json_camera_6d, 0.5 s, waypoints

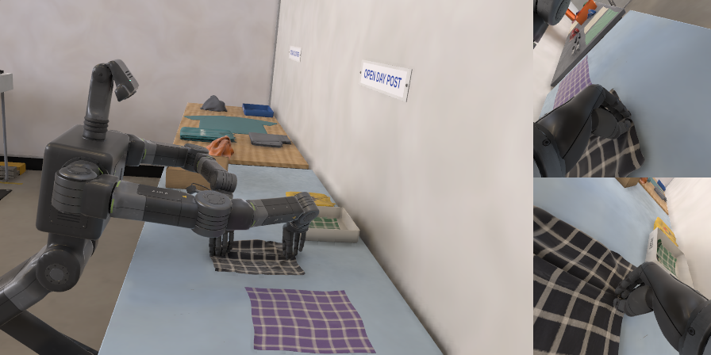R 67 242 1564, -9 96 28, -8 -29 96, 7, tips 15 34 125, 21 55 126, 4 56 125, -13 55 122, -28 57 109. L -164 230 1526, -10 96 27, -8 -28 96, 5, tips 15 -35 124, 21 -54 126, 4 -55 126, -12 -54 122, -27 -57 109. Base. Camera 674, 10 -96 -28
{"right": {"position": [0.067, 0.242, 1.564], "rotation": [-0.992, -0.067, -0.103, -0.080, -0.285, 0.955], "gripper": 0.007, "thumb": [0.015, 0.034, 0.125], "index": [0.021, 0.055, 0.126], "middle": [0.004, 0.056, 0.125], "ring": [-0.013, 0.055, 0.122], "little": [-0.028, 0.057, 0.109]}, "left": {"position": [-0.164, 0.230, 1.526], "rotation": [-0.992, -0.070, -0.105, -0.081, -0.279, 0.957], "gripper": 0.005, "thumb": [0.015, -0.035, 0.124], "index": [0.021, -0.054, 0.126], "middle": [0.004, -0.055, 0.126], "ring": [-0.012, -0.054, 0.122], "little": [-0.027, -0.057, 0.109]}, "base": [0.000, 0.000, 0.000]}

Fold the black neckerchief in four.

{"right": {"position": [0.067, 0.245, 1.565], "rotation": [-0.993, -0.067, -0.102, -0.079, -0.285, 0.955], "gripper": 0.000, "thumb": [0.016, 0.042, 0.123], "index": [0.021, 0.047, 0.124], "middle": [0.004, 0.050, 0.125], "ring": [-0.013, 0.047, 0.122], "little": [-0.028, 0.048, 0.109]}, "left": {"position": [-0.164, 0.232, 1.528], "rotation": [-0.992, -0.072, -0.106, -0.082, -0.282, 0.956], "gripper": 0.000, "thumb": [0.015, -0.044, 0.123], "index": [0.021, -0.045, 0.124], "middle": [0.004, -0.047, 0.126], "ring": [-0.012, -0.046, 0.121], "little": [-0.028, -0.049, 0.109]}, "base": [0.000, 0.000, 0.000]}
